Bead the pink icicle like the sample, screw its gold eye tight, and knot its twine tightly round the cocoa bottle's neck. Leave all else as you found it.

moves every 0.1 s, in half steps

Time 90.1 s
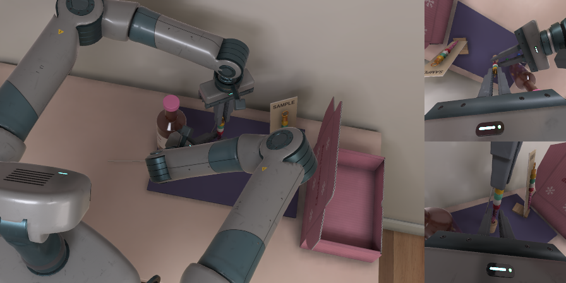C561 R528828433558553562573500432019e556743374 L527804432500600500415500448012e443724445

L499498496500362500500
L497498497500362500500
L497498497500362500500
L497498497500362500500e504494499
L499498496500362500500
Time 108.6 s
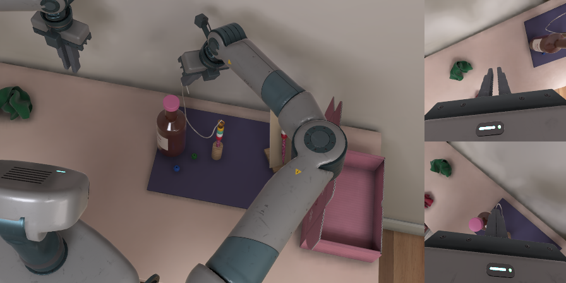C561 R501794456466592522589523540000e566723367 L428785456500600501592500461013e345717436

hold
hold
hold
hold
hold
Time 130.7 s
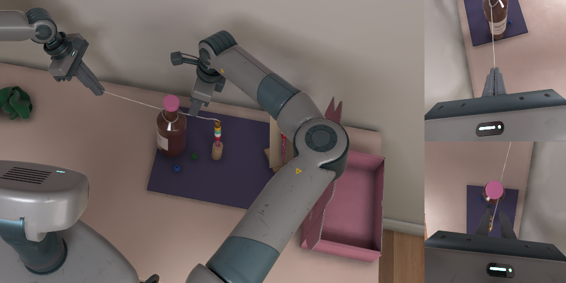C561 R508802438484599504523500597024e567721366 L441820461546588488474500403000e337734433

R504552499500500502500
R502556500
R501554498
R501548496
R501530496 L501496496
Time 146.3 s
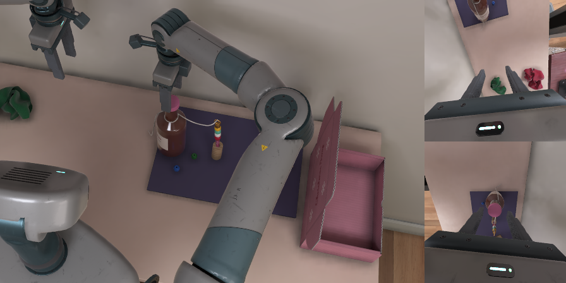C561 R493791439500600500531500595068e548709375 L427769446501600500474500403060e344713435

R499538494
R501544496502498500500
R501542496
R501534496
R501520496500500500500
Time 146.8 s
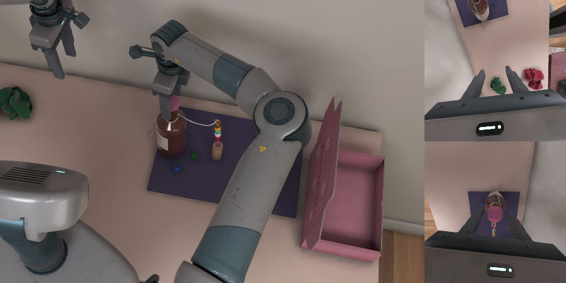C561 R493800439500600500530500595068e548714376 L428769446501600500474500403060e344713435

hold
hold
R500498498500500500460
R500498498500500500460
R501498498500500500460
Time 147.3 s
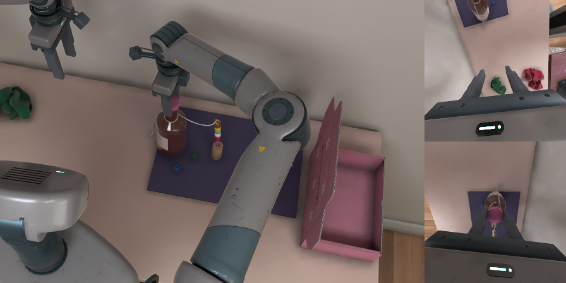C561 R492801439500600500530500595043e548715377 L427769446501600500474500403060e344713435

R501498498500500500490
R501498498500500500490
R501498498500500500490
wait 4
R501496496
R501484496
R501468496
R500456498
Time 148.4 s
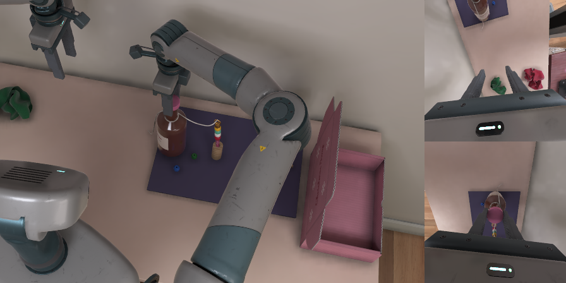C561 R493799439500600499530500595043e548714377 L428770446501600500474500403060e344713435

R500450498
R499458496
Re496486499
hold
hold
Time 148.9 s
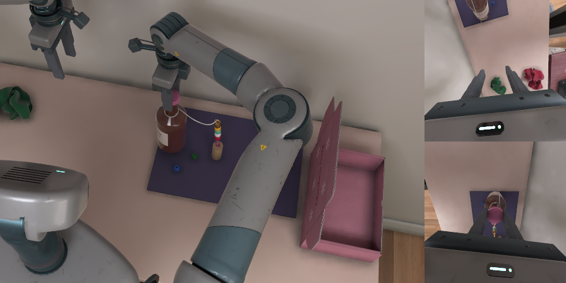C561 R493793439500600500530500595043e548711376 L427769446501600500474500403060e344713435

hold
hold
R499492496
hold
hold
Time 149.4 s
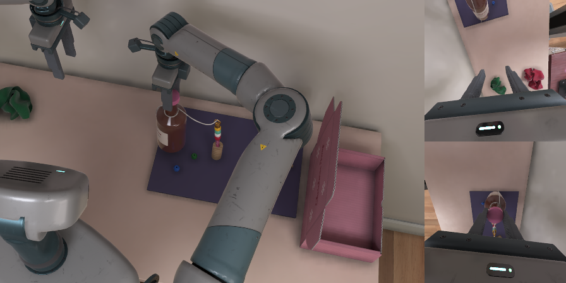C561 R492793439500600500530500595043e548710376 L427769446501600500474500403060e344713435

hold
hold
hold
R517494504
R536492513
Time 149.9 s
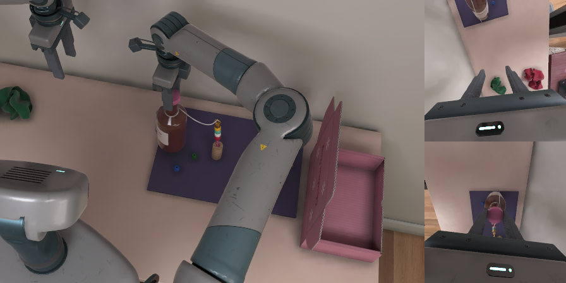C561 R493793440500600500530500595043e548710376 L427769446501600500474500403060e344713435

R557492522
R569492528
R573494529
R573494527
R559494520
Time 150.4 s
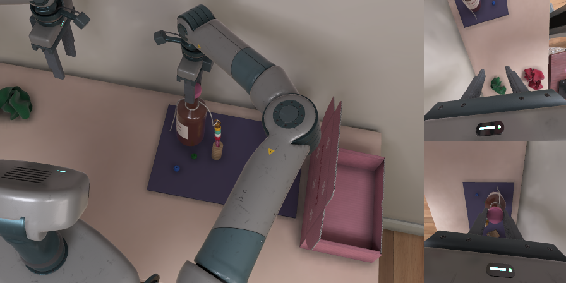C561 R506793446500600500530500595043e552713374 L428769446501600500474500403060e344713435

R547492513
R544492509
R552492511
R559492512
R558492510
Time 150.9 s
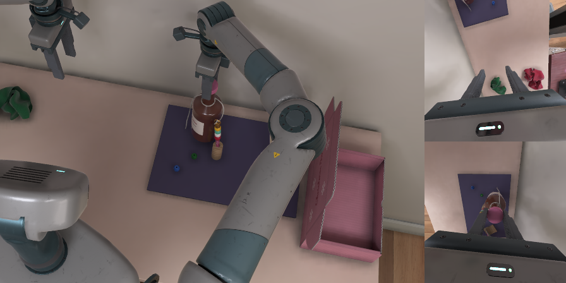C561 R519793449500600500530500595043e555715373 L427769446501600500474500403060e343713435

R551492506
R547492505502500500500
R554492503
R569492503
R579494502
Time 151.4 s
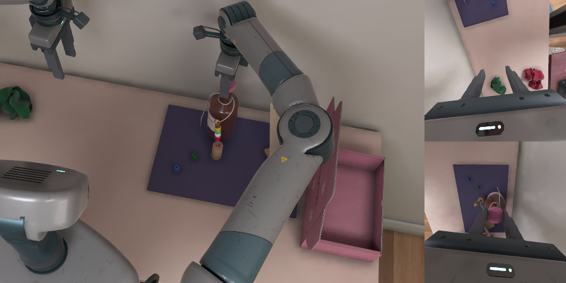C561 R531793451500600500530500595043e559716371 L427769446501600500474500403060e343713435

R581494502
R570504499
R553514497
R530524496
R514524497
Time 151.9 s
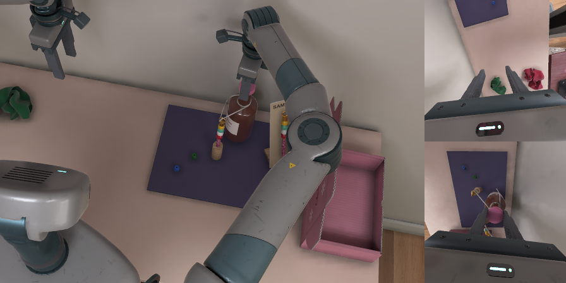C561 R543797451500600500531499595043e563719368 L428769446501600500474500403060e343713435

R503520497e492514508
R501514496e490508511
hold
R501502496500500500525
hold
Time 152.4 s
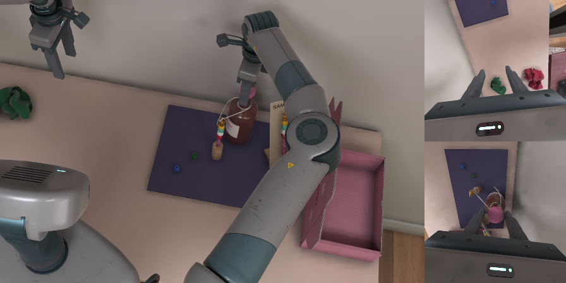C561 R543800452500600500530499595068e563720369 L427769446501600500474500403060e343713435

hold
hold
hold
hold
hold
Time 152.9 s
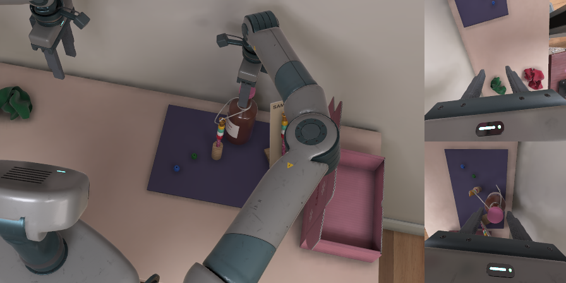C561 R543800452500600500530500595068e563720369 L427770446501600500474500403060e343713435

hold
R499494496
R499482496
R499464496
R498440490
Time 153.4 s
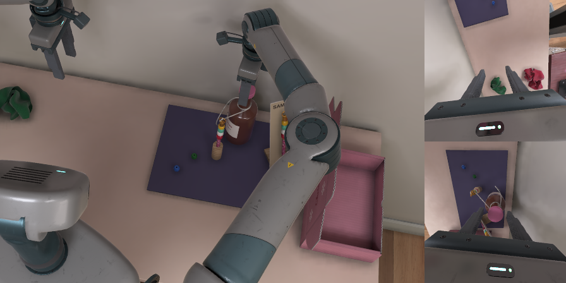C561 R543797451500600500530500595068e563719369 L427769446501600500474500403060e343713435

R492422484
R481414466
R468414448
R461418436
R460424432
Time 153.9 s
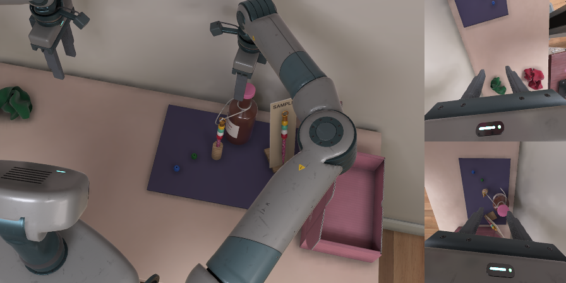C561 R537780443501600501530499595068e567708363 L427769446501600500474500403060e343713435

R467438442
R475456457
R485476475
hold
R499496494
